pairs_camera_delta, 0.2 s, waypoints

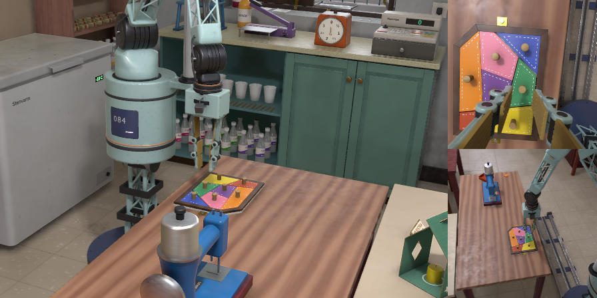R -59 41 1949, -4 93 36, -90 -19 39, 36. Camera 851, 4 -93 -36

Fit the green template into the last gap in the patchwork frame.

position x=+2 y=-33 z=-13 rotation rx=+0.2 ry=+0.0 rz=+0.1 grip=+39
